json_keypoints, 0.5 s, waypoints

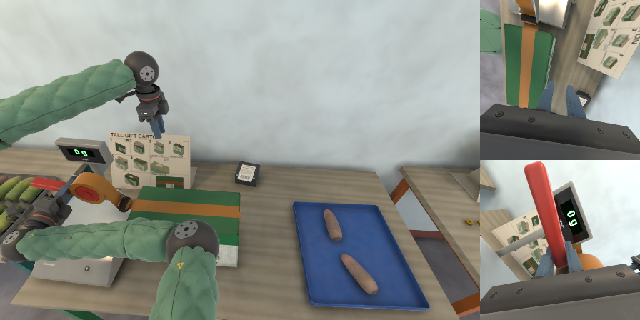R 840 308 331, 100 0 1, -1 -23 97, 22. L 969 9 486, 0 0 -100, 100 0 0, 24. Base. Camera 385 -285 915, 74 3 -68, 5 -100 2
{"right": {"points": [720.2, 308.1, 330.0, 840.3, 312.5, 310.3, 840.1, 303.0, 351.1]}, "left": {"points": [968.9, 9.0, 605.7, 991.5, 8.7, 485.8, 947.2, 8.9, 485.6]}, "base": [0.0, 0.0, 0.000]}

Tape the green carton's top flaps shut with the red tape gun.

{"right": {"points": [720.1, 304.6, 256.5, 840.1, 303.4, 246.6, 840.1, 305.4, 266.5]}, "left": {"points": [969.5, 10.6, 605.5, 991.9, 10.1, 485.6, 947.7, 10.3, 485.4]}}
